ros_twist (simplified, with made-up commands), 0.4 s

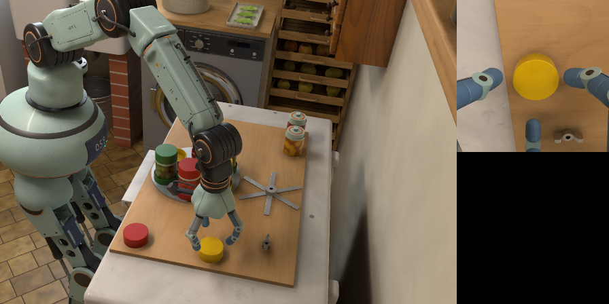R 507 -353 76, 0 1 -100, 53 85 1, 69, tips 0 -42 147, 37 22 146, -37 22 147. Base. Camera 632 -1138 885, -11 80 -59, 98 18 8

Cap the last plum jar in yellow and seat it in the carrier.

twist: {linear: {x: 0.000, y: 0.000, z: -0.013}, angular: {x: 0.00, y: 0.00, z: 0.00}}
gripper: {position: 0.069}
thumb: {thumb_x: 0.000, thumb_y: 0.000, thumb_z: 0.000}
index: {index_x: 0.000, index_y: 0.000, index_z: 0.000}
middle: {middle_x: 0.000, middle_y: 0.000, middle_z: 0.000}
cmd_vel: {linear: {x: 0.000, y: 0.000}, angular: {z: 0.000}}
